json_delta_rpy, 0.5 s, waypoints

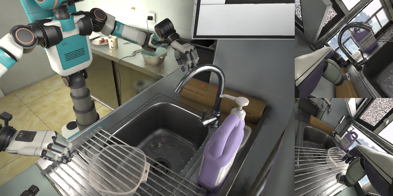R 552 -359 156, 20 25 -95, 65 69 33, 46, tips 14 17 122, 21 78 123, 4 78 123, -13 78 119, -27 80 107. L 617 237 218, 37 -7 -93, -91 16 -38, 27, tips 15 -27 122, 21 -69 123, 4 -69 123, -13 -69 120, -28 -71 108. Camera 983 -441 615, -54 60 -60, 76 65 -3

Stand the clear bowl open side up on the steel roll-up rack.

{"right": {"position": {"x": -0.3, "y": 0.0, "z": -2.3}, "grip": 0.50, "thumb": {"thumb_x": 0.1, "thumb_y": -0.3, "thumb_z": 0.0}, "index": {"index_x": 0.0, "index_y": 0.2, "index_z": 0.0}, "middle": {"middle_x": 0.0, "middle_y": 0.1, "middle_z": 0.0}, "ring": {"ring_x": 0.0, "ring_y": 0.1, "ring_z": 0.0}, "little": {"little_x": -0.1, "little_y": 0.1, "little_z": -0.2}}, "left": {"position": {"x": 0.2, "y": 0.1, "z": -0.2}, "thumb": {"thumb_x": 0.0, "thumb_y": -0.3, "thumb_z": -0.3}, "middle": {"middle_x": 0.0, "middle_y": 0.7, "middle_z": -0.1}, "ring": {"ring_x": 0.0, "ring_y": 0.7, "ring_z": 0.0}}}
